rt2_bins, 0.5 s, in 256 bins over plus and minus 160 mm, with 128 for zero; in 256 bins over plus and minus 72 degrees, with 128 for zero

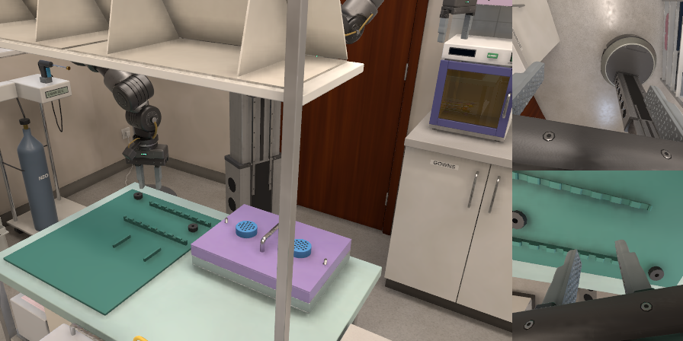R 146 -538 134, 0 0 -100, -64 -77 0, 39. L 399 411 511, 0 0 -100, 0 -100 0, 110. Base. Camera 1314 -957 760, -75 50 -43, 55 83 1

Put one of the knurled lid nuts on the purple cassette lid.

0 35 131 127 128 128 133 166 128 128 128 128 128 128 0 128 128 128
